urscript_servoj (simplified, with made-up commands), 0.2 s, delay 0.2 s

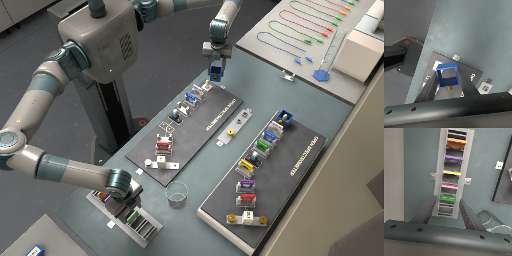R joints 111 59 -120 94 -80 77 -149, 605 -453 79, -1 0 -100, 0 100 0, 67. L joints 85 61 -78 133 93 -97 12, 448 295 112, 1 0 -100, 86 52 1, 52. Torso joints 752. Base. Camera 1043 -646 1243, -35 45 -82, 78 62 0
right: servoj([1.9303, 1.0372, -2.1016, 1.6418, -1.4010, 1.3472, -2.6006])
right: rq_move(122)
left: servoj([1.4895, 1.0720, -1.3645, 2.3146, 1.6227, -1.6919, 0.2145])
left: rq_move(151)
set_torso([0.752])
set_base([0.000, 0.000, 0.0000])

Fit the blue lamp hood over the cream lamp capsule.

left: servoj([1.4828, 1.0445, -1.3524, 2.3986, 1.6383, -1.6940, -0.0233])
left: rq_move(158)
set_base([0.000, 0.000, -0.0002])
